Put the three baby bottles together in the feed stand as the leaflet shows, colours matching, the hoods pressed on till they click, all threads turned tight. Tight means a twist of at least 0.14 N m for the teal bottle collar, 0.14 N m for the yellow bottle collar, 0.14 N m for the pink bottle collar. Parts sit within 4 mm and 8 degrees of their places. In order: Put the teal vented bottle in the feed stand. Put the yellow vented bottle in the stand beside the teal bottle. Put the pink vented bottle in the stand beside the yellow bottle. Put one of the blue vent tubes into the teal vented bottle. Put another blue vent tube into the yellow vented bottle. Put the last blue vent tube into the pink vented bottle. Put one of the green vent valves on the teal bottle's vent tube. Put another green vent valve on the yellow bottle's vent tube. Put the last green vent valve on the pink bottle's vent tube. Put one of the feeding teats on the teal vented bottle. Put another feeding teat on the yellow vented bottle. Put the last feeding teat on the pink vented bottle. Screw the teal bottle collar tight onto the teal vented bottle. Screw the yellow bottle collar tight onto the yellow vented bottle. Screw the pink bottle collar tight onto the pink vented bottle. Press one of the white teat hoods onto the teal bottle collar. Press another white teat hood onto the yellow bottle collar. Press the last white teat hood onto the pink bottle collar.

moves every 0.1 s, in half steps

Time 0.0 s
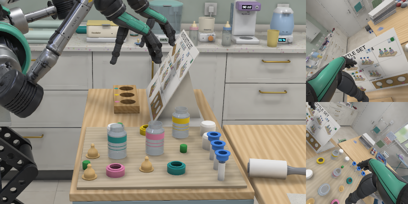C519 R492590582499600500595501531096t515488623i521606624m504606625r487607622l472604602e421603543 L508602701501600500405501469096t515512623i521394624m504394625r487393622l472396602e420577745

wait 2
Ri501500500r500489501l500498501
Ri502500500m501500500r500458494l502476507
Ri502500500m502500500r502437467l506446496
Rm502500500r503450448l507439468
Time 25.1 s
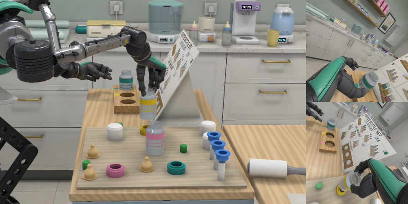C519 R498630643500600500556500583035t515522624i523572625m506572625r490540558l479539552e428587562 L460644742593536508509501400066t515494624i524413626m506413625r490460566l478461560e389570760

R440494595
R453494606r500501499l500501499
R465494609
R473494612
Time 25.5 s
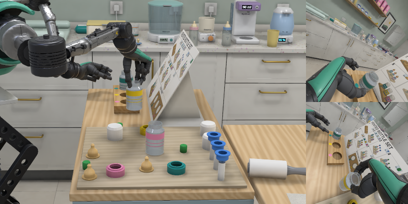C519 R488629664499600500556500583035t515522624i523572625m506572625r490541557l478541551e438584568 L461644742593536509509501400066t515494624i524413626m506413625r490460566l478461560e389570760

R479492614r500502499l500501499
R481494613
R484494612e575480582
R486494614e568474592
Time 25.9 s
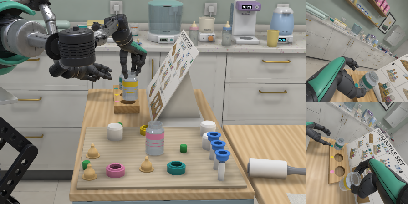C519 R484628688499600500555501583035t515522624i523572625m506572625r490543556l478542550e455581584 L461644742593536509509501400066t515494624i524413626m506413625r490460566l478461560e389570760

R486494614e559478598
R484498612e551486602
R486500609e541488603
R488508596
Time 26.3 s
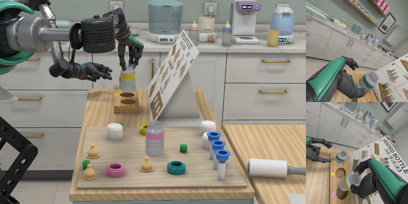C519 R481627711499600499555501583035t515522624i523572625m506572625r490543556l478542550e466577605 L461644742593536509509501400066t515494624i524413626m506413625r490460566l478461560e389570760

R491514578
R493520546
R498522518
R502518501
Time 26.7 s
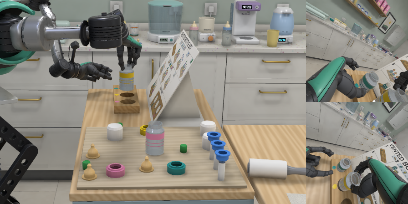C519 R480631722499600500555501583035t515522624i523572625m506572625r490543556l478542550e468578616 L461644742593536509509500400066t515494624i524413626m506413625r490460566l478461560e389570760

R502510497
R501504498
hold
hold
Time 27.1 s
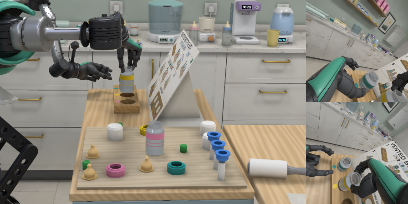C519 R480633722500600500555500583035t515522624i523572625m506572625r490543556l478542550e469578616 L461644742593536508509501400066t515494624i524413626m506413625r490460566l478461560e389570760

R500500500
hold
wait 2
R499508497503500499500
R501518496
